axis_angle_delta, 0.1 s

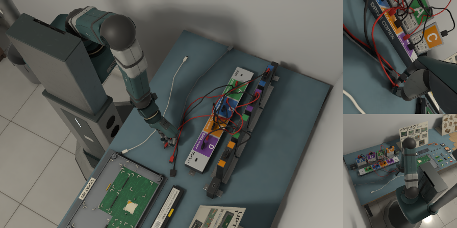R -74 -390 15, -28 -1 -96, 2 -100 1, 0, tips 15 36 124, 16 55 125, 6 44 72. Base. Camera -520 -782 1431, 35 28 -89, 49 -87 -7

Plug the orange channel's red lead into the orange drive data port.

position: 0.0 0.1 -0.2; rotation: 0.97 0.08 -0.23 0.3; gripper: 0.0; thumb: 0.1 0.8 -0.3; index: 0.2 -0.9 -0.3; middle: 0.0 0.0 -0.2
base: 0.0 0.0 0.0
